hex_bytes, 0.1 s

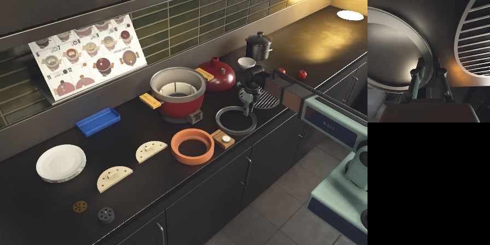R 331 1013 1259, 0 100 0, 75 0 67, 20. Base. Camera 1028, 0 65 76, 100 0 0

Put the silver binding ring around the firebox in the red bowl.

8018017BE7BA7FA7FDFFF800800800
